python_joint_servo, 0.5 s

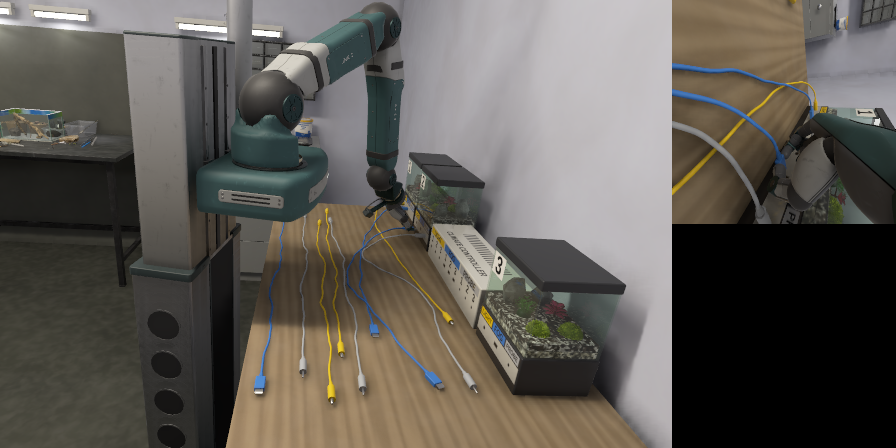R joints -58 57 116 -40 -59, 364 448 33, 64 5 -77, -20 98 -9, 5, tips 18 32 108, 19 58 109, 7 45 62. Torso joints 721. Base. Camera 278 -789 491, -10 93 -35, 99 14 8
arm.servo_j([-1.014, 0.988, 2.021, -0.706, -1.024])
arm.gripper.move(0.005)
arm.move_thumb(0.018, 0.032, 0.108)
arm.move_index(0.019, 0.058, 0.109)
arm.move_middle(0.007, 0.045, 0.062)
torso.move(0.721)
base.move(0.000, 0.000, 0.000)

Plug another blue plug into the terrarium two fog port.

arm.servo_j([-1.010, 0.991, 2.010, -0.697, -1.049])
arm.gripper.move(0.000)
arm.move_thumb(0.017, 0.042, 0.101)
arm.move_index(0.021, 0.042, 0.099)
